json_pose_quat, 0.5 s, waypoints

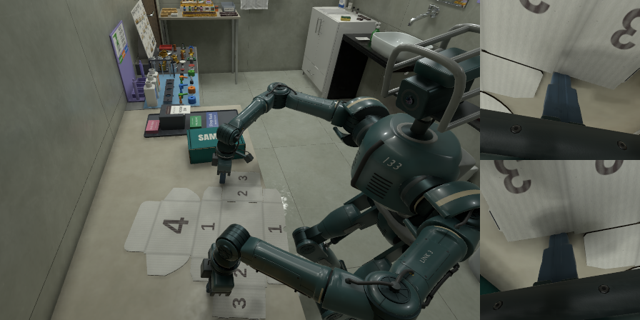R 550 -199 813, 11 0 -99, 15 99 2, 0. L 623 198 814, 28 -1 -96, 3 100 0, 0. Base. Camera 614 524 1525, -13 -75 -65, -99 16 2
{"right": {"position": [0.550, -0.199, 0.813], "rotation": [0.053, 0.077, 0.996, 0.005], "gripper": 0.000}, "left": {"position": [0.623, 0.198, 0.814], "rotation": [0.142, 0.013, 0.990, -0.003], "gripper": 0.000}, "base": [0.000, 0.000, 0.000]}

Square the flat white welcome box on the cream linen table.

{"right": {"position": [0.514, -0.202, 0.810], "rotation": [-0.003, 0.020, 1.000, 0.003]}, "left": {"position": [0.541, 0.197, 0.804], "rotation": [0.002, 0.017, 1.000, -0.001]}}
